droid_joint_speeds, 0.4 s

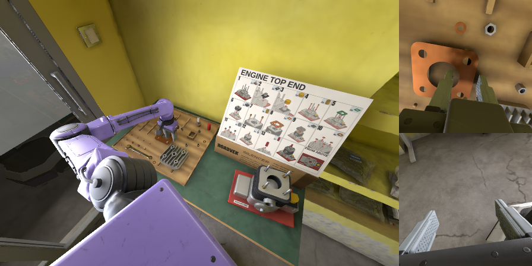R joints 16 26 53 51 -59 -52 36, -100 -287 486, -82 0 -57, 0 100 0, 94. L joints 123 113 44 108 -78 -96 51, 332 541 848, -1 0 -100, 34 -94 -1, 40. Torso joints 778. Base. Head 48 50. Camera 103 57 1489, 43 47 -77, 74 -68 0

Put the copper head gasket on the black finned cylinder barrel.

[0.00, 0.00, 0.00, 0.00, 0.00, 0.00, 0.00, 0.00, 0.00, -0.01, 0.00, -0.01, 0.00, 0.00, 0.00, 0.57, 0.000, 0.000, 0.000, 0.000, 0.00, 0.00]
